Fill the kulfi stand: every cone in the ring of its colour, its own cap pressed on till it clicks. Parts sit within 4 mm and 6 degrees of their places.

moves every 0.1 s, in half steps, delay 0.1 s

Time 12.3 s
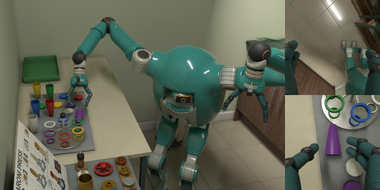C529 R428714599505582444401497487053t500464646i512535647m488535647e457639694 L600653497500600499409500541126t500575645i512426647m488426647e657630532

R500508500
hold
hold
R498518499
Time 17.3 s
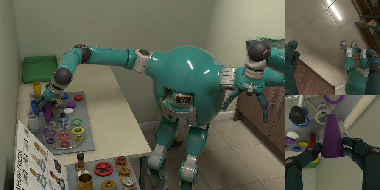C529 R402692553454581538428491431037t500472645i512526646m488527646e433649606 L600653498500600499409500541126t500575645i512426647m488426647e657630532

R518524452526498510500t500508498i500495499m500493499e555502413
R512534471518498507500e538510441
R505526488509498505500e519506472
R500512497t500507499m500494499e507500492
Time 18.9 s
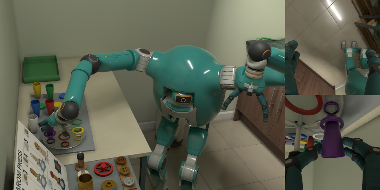C529 R406709542447566553430500429036t500473645i512526646m488527646e446653583 L600653497500600499409500541126t500575645i512426647m488426647e657629532

R500518500t500507499i500495499m500494499
R500514500t500505499i500496499m500495499
R500508500t500504499i500497499m500496499
Rt500503499i500498499m500497499
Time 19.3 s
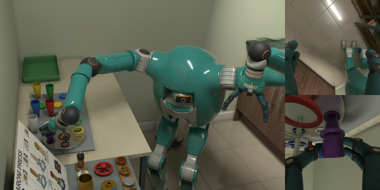C529 R406714542447566553430500429036t500474646i512526646m488527647e446655583 L600653497500600499409500541126t500575645i512426647m488426647e657630532

Rt500502500i500499500
Rt500503499
Rt500504499i500497500m500496499
Rt500503499i500498500m500497500
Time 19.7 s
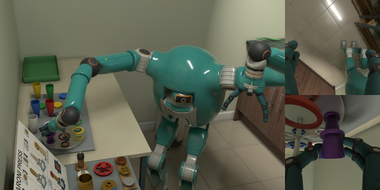C529 R406714542447566552430500429037t500473646i512526646m488527646e446655583 L600653497500600499409500541126t500575645i512426647m488426647e657630532

Rt500501500i500499500m500499500
R500500500t500499500i500501500m500501500
Rt500497500i500503500m500503500
Rt500496500i500504500m500504500
R500498500t500493500i500506500m500506500
R500488500i500505500m500504500
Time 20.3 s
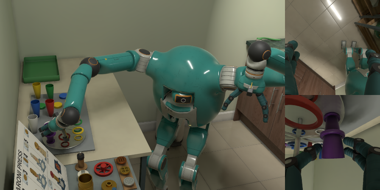C529 R406714542447566552430500429043t500470646i512529646m488530647e446655583 L600653497500600499409500541126t500575645i512426647m488426647e657630532

R500464500i500504500m500503500
R497442500497500497500
R492438506492500491500
R483446514486498483500
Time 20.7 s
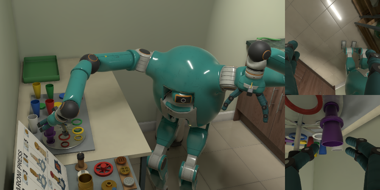C529 R406705542448568551430500429051t500465646i512533646m488533647e446652584 L600653497500600499409500541126t500575645i512426647m488426647e657630532

R472462523480496477500
R462474531477496475500
R459484535477498472500e468478565
R457488537477498472500e470486564
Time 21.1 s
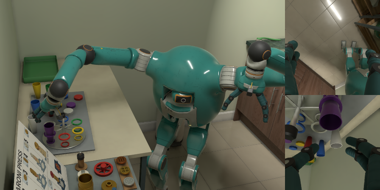C529 R400698547459583539432501427052t500465646i512533646m488534647e439646596 L600653497500600499409500541126t500575645i512426647m488426647e657630532

R456490536475496473500
R454494537475496473500
R456496536475498473500
R457500537475498473500
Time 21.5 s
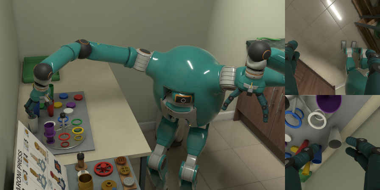C529 R391697555477595523434502425052t500465646i512533646m488534647e433644609 L600653497500600499409500541126t500575645i512426647m488426647e657630532

R457506537475498473500
R461514532476498476500
R471526525480498480500
R483532514485498487500
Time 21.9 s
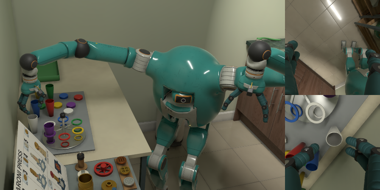C529 R382699561495600505435501424052t500465646i512533646m488534647e430647618 L600653497500600499409500541126t500575645i512426647m488426647e657630532

R493524505492498493500
R499510502
hold
hold
R500520497
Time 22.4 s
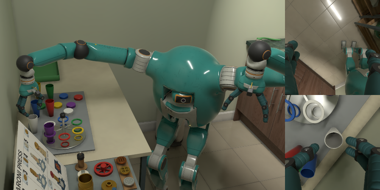C529 R381703562500600500436500423052t500465646i512533646m488534647e429649620 L600653497500600499409500541126t500575645i512426647m488426647e657630532

R500538494
R501544496
R501536498
R500522500
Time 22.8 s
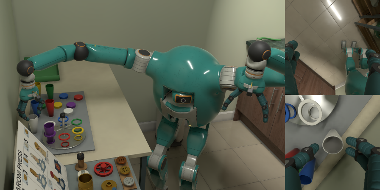C529 R381709562500600500437500423052t500465646i512533646m488534647e428652620 L600653497500600499409500541126t500575645i512426647m488426647e657630532

hold
hold
hold
R499500502t500505500i500496500m500495500
R499502502
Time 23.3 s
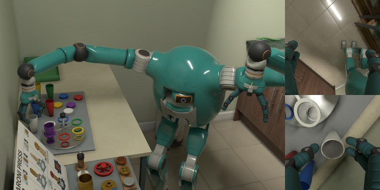C529 R381712562500600500437500423051t500465646i512533646m488534647e428653620 L600653497500600499409500541126t500575645i512426647m488426647e657630532

R499502502t500505500i500495500m500495500e501494498
Rt500505500i500496500m500495500
Rt500503499i500498500m500498500
R500496500t500512497i500492498m500491498
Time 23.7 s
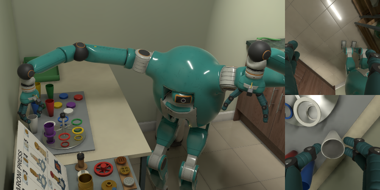C529 R381712562500600500436500423040t500471646i512528646m488528647e428652620 L600653497500600499409500541126t500575645i512426647m488426647e657630532

R503470500t500503500i500499500m500498500
R507442498t500506499i500496500m500495499
R525422498t500508498i500494499m500492498
R547416498
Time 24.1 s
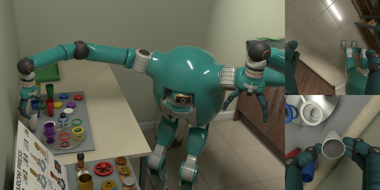C529 R382704562500600500436500423037t500473645i512527646m488527647e428650620 L600653497500600499409500541126t500575645i512426647m488426647e657630532

R569428497
R581452496t500506499i500495499m500494499
R566490497i500496499e499486528
R541522499
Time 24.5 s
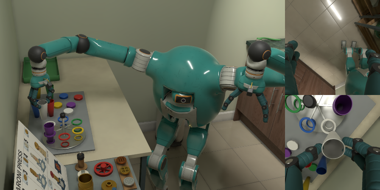C529 R397691561499600500437499423036t500473645i512526646m488527646e429644627 L600653497500600499409500541126t500575645i512426647m488426647e657630532

R518524500
R506514500t500505499i500497500m500496500
Rt500504499i500498500
Rt500503499m500497499
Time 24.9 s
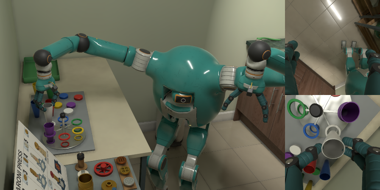C529 R401695561500600500436500423036t500473645i512526646m488527647e429644630 L600653497500600499409500541126t500575645i512426647m488426647e657630532

Rt500502499i500498499m500497499
Ri500499499
R500502500i500499500
R500512500t500505499i500497500m500496499
